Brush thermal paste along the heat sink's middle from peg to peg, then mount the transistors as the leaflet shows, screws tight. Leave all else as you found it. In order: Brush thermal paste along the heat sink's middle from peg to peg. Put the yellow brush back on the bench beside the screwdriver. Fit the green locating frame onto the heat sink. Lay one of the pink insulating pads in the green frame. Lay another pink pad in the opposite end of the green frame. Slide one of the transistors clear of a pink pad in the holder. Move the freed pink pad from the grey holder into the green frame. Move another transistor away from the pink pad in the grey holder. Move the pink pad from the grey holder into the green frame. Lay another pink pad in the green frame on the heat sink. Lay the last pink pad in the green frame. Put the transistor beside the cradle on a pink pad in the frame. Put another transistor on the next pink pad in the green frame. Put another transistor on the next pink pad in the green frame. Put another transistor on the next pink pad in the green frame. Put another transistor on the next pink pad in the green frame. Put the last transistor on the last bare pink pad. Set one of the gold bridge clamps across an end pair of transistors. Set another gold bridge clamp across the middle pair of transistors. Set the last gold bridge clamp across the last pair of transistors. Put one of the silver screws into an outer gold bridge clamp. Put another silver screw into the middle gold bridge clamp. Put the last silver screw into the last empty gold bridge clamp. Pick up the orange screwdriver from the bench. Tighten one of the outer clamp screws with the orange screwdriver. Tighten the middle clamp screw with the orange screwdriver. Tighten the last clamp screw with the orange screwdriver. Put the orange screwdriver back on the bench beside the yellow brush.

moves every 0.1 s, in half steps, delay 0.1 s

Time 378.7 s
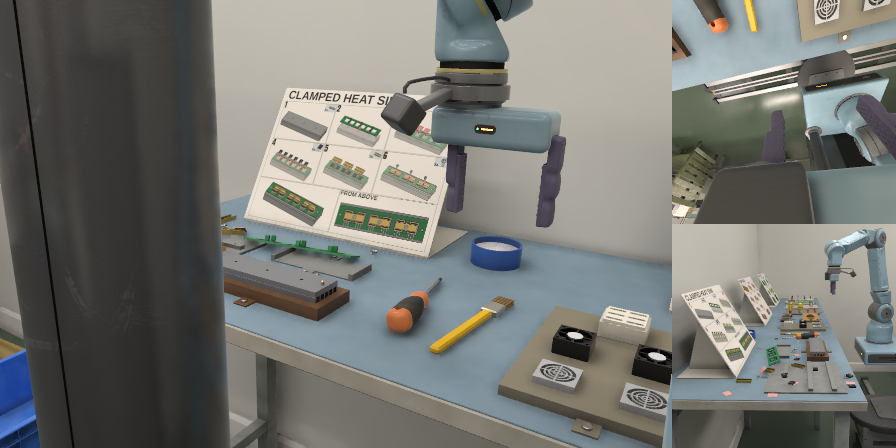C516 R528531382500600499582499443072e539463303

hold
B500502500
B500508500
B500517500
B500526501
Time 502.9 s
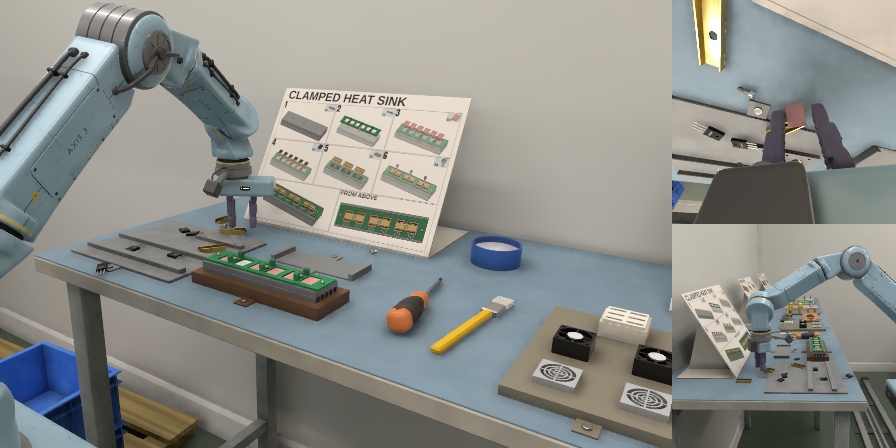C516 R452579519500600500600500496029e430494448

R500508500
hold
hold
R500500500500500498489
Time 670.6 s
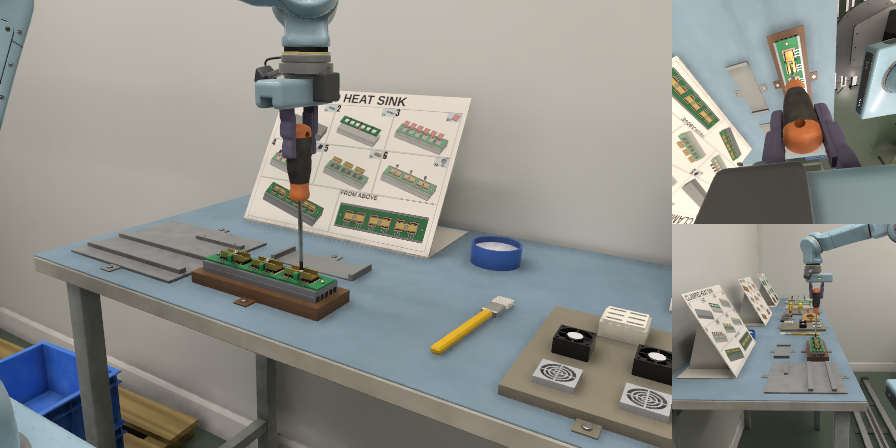C516 R490528441500600500426499432031e421466398

R510506490500604500500
R504506486502606498500
R504506484502606500500
R498506488500604498500
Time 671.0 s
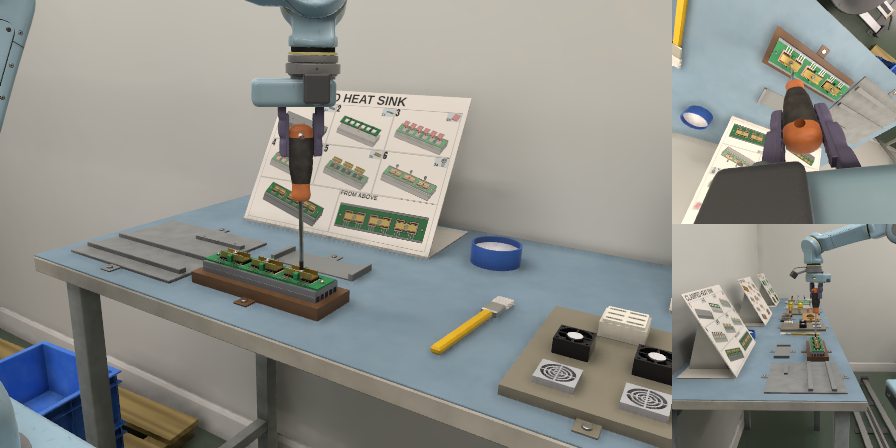C516 R491529438499600500400499504031e420466399

R500506490500576500500
R500506496500536500500
hold
hold
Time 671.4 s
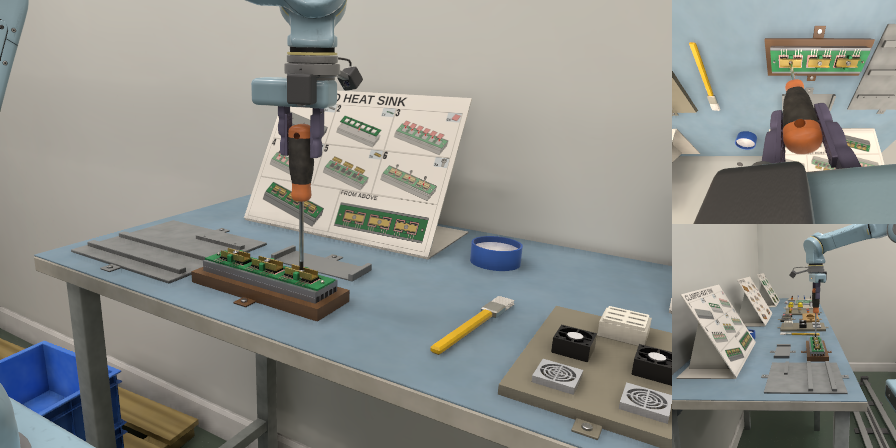C516 R491529437499600500407499537031e420466399

R500506500500502498500
R500498500
R498492502500496498500
R500490506500460498500
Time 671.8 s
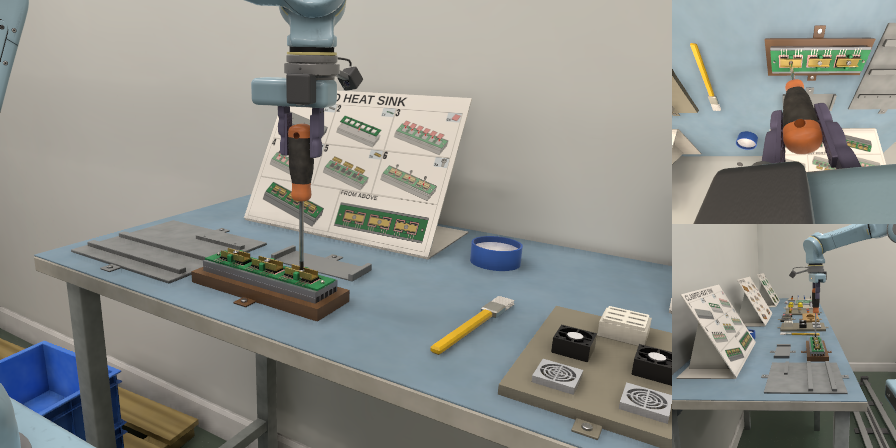C516 R491528437500600500407500536031e419466399

R502494512500420500500
R502500516498402500500
R498502516498396500500
R494502510500398500500
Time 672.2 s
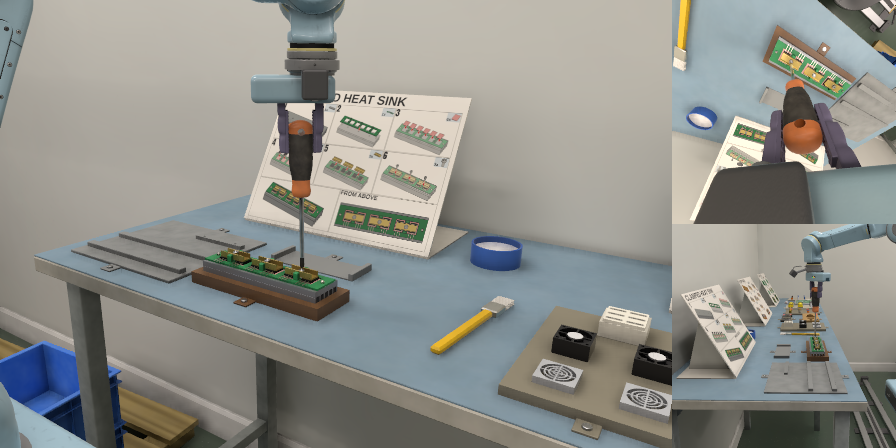C516 R491527440500600500405500469031e420466399

R492502508500398500500
R490500508500398500500
R490500510498398500500
R486500506498398498500
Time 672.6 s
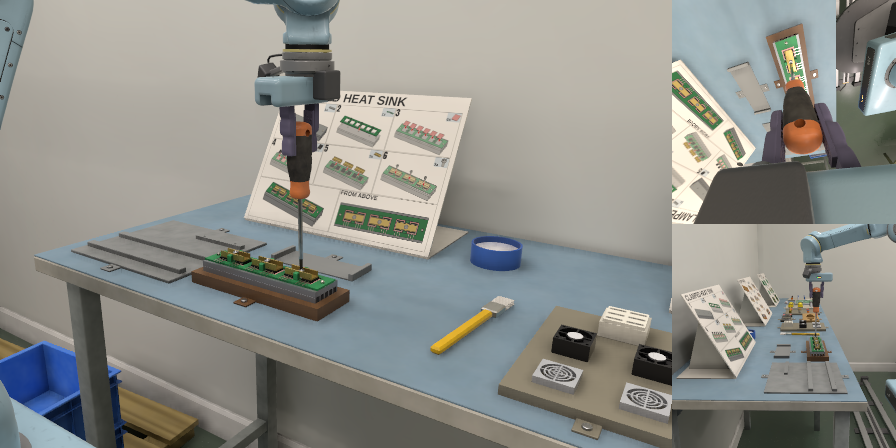C516 R489528442500600500453500411031e420466398

R484500502500396498500e496496484
R486500498500398500500
R488502498498398500500
R488500498498400500500
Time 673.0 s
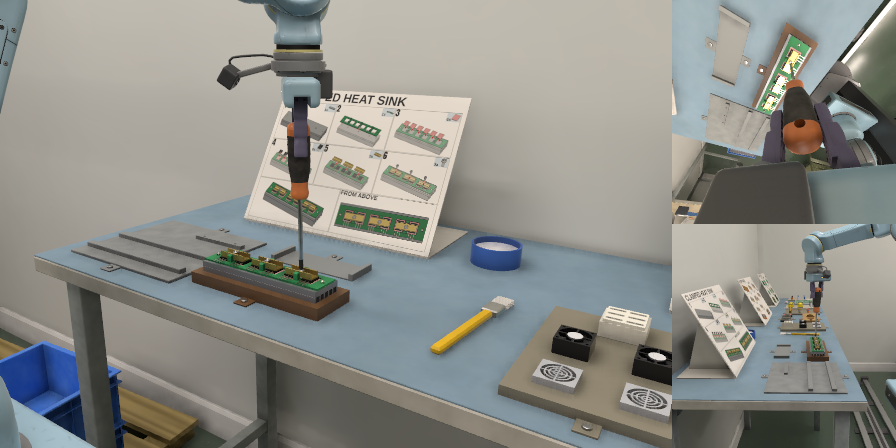C516 R486528442500600500529500404031e419465395

R490498492500402500500
R492500490500402500500
R490500488500402498500
R492500486500402498500
